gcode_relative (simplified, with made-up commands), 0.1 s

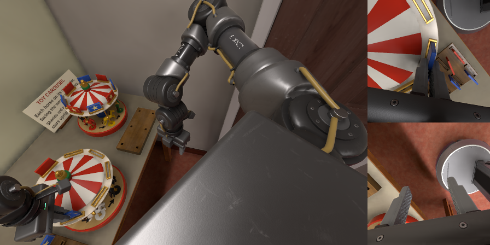R 350 -249 182, 0 0 -100, -98 -21 0, 57. L 394 140 225, -3 -6 -100, -91 40 0, 5. Base. Camera 103 -52 760, 43 -43 -80, -71 -71 0

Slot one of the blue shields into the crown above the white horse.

T2 G91 G1 X0.7 Y0.6 Z-1.9 A0.0 B0.0 C0.0 S0.0
